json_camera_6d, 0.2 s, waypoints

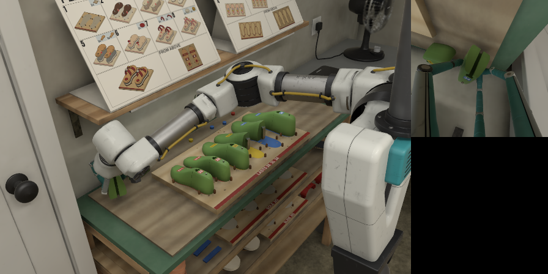R -293 137 1156, -28 44 85, -85 31 -43, 30, tips 0 -50 199, 1 5 199, -7 4 197. Base. Camera 785, -5 -85 -53
{"arm": {"position": [-0.293, 0.137, 1.156], "rotation": [0.455, 0.844, -0.285, -0.846, 0.309, -0.434], "gripper": 0.030, "thumb": [0.000, -0.050, 0.199], "index": [0.001, 0.005, 0.199], "middle": [-0.007, 0.004, 0.197]}, "base": [0.000, 0.000, 0.000]}

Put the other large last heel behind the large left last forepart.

{"arm": {"position": [-0.292, 0.136, 1.154], "rotation": [0.456, 0.844, -0.284, -0.846, 0.312, -0.432], "gripper": 0.015, "thumb": [0.000, -0.031, 0.197], "index": [-0.014, -0.010, 0.190], "middle": [0.007, -0.005, 0.191]}, "base": [0.000, 0.000, 0.000]}
